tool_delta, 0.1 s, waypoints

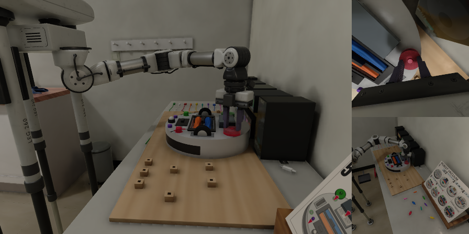R 188 228 639, 0 100 0, 75 0 -66, 34. Base. Camera 339, -1 29 96, 100 2 0

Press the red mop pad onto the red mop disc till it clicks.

R500500487500500500501 B500500500
